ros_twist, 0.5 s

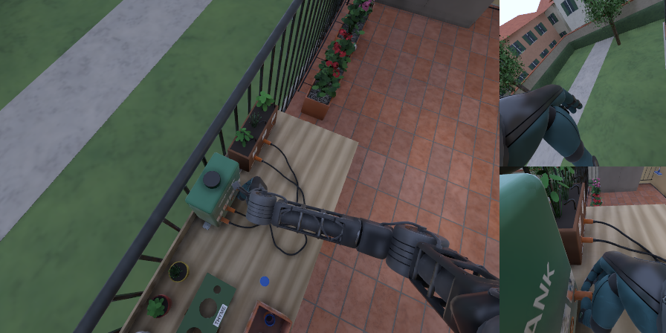R 481 -81 43, 29 51 -81, 52 -79 -31, 0, tips 12 36 106, 18 57 110, 6 45 63, -10 43 56. L 535 341 715, 0 0 -100, -100 0 0, 96, tips 15 12 123, 21 -106 124, 4 -106 125, -13 -107 122. Base. Head -19 66. Camera 215 -20 850, 38 -13 -91, -32 -95 0

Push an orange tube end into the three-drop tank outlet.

right_twist: {linear: {x: 0.000, y: 0.000, z: 0.000}, angular: {x: 0.00, y: 0.00, z: 0.00}}
right_gripper: {position: 0.000}
right_thumb: {thumb_x: 0.000, thumb_y: 0.004, thumb_z: -0.003}
right_index: {index_x: -0.001, index_y: -0.004, index_z: -0.004}
right_middle: {middle_x: 0.000, middle_y: 0.000, middle_z: 0.000}
right_ring: {ring_x: 0.000, ring_y: 0.000, ring_z: 0.000}
left_twist: {linear: {x: 0.000, y: 0.000, z: 0.000}, angular: {x: 0.00, y: 0.00, z: 0.00}}
left_gripper: {position: 0.096}
left_thumb: {thumb_x: 0.000, thumb_y: 0.000, thumb_z: 0.000}
left_index: {index_x: 0.000, index_y: 0.000, index_z: 0.000}
left_middle: {middle_x: 0.000, middle_y: 0.000, middle_z: 0.000}
left_ring: {ring_x: 0.000, ring_y: 0.000, ring_z: 0.000}
cmd_vel: {linear: {x: 0.000, y: 0.000}, angular: {z: 0.000}}
head: {pan: 0.00, tilt: 0.00}
